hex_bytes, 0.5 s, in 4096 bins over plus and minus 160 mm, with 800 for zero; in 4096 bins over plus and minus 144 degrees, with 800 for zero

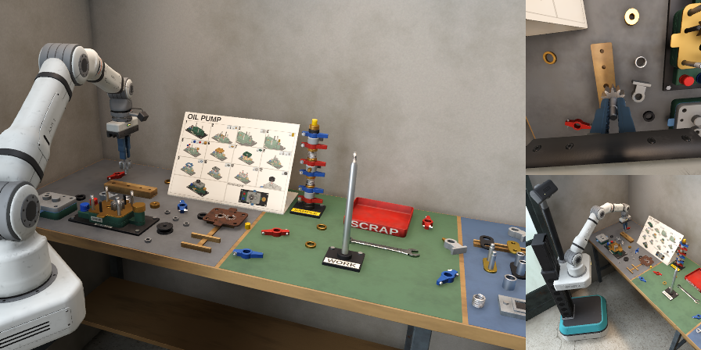R -449 514 1523, 0 100 0, -34 0 -94, 11. Base. Camera 1459, 1 35 94, 100 -3 0

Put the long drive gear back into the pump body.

9B1CF37147FE7FB808FFB800800800
